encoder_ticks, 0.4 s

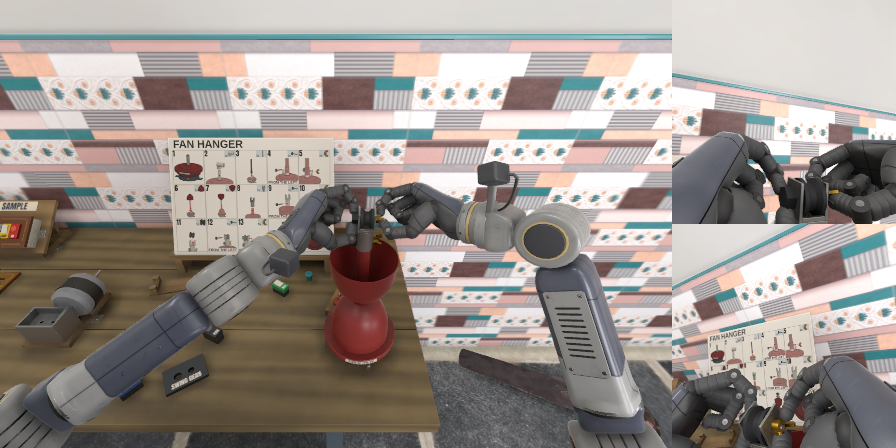R joints 37 51 -37 106 66 -69 50, 530 -66 1087, 7 87 -50, 99 2 17, 2, tips 17 34 106, 20 58 108, 6 45 63, -10 43 56, -22 42 51. L joints 40 58 -75 110 16 -25 81, 540 -36 1084, 37 -83 -41, -75 -1 -67, 3, tips 17 -34 106, 20 -59 107, 6 -45 62, -10 -43 56, -22 -42 51. Torso joints 503. Base. Head 0 36. Camera 121 0 1380, 81 0 -59, 0 -100 0
2468,2623,1624,3257,2801,1260,2618,2,17,34,106,20,58,108,6,45,63,-10,43,56,-22,42,51,2508,2712,1194,3296,2231,1761,2974,3,17,-34,106,20,-59,107,6,-45,62,-10,-43,56,-22,-42,51,503,0,0,2048,2049,2457

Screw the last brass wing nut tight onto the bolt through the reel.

2473,2574,1621,3276,2787,1320,2533,0,24,48,99,20,48,102,6,44,63,-11,43,56,-22,42,51,2508,2774,1194,3301,2327,1710,3003,8,17,-30,107,21,-63,106,6,-45,62,-10,-43,56,-22,-42,51,503,0,0,2048,2049,2458
